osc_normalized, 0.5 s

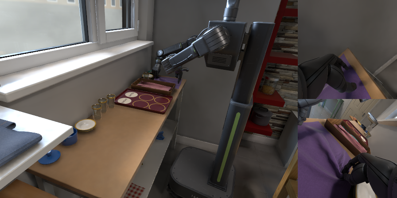R 553 -244 21, 2 2 -100, -13 99 2, 0, tips 11 37 102, 20 43 104, 5 38 53, -9 36 47, -18 35 42. L 359 -270 21, 0 0 -100, -14 99 0, 26, tips 12 -13 105, 13 -66 105, 6 -37 63, -8 -33 56, -18 -33 50. Base. Camera -54 1107 514, 40 -81 -43, -88 -47 5

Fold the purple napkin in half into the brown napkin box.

[0.000, 0.001, 0.093, -0.010, -0.060, 0.000, 1.00, 0.000, 0.000, 0.000, 0.000, 0.000, 0.000, 0.000, 0.000, 0.000, 0.000, 0.000, 0.000, 0.000, 0.000, 0.000, 0.023, 0.007, 0.009, -0.017, -0.005, 0.000, 0.38, 0.000, 0.000, 0.000, 0.000, 0.000, 0.000, 0.000, 0.000, 0.000, 0.000, 0.000, 0.000, 0.000, 0.000, 0.000, 0.000, 0.000, 0.000]
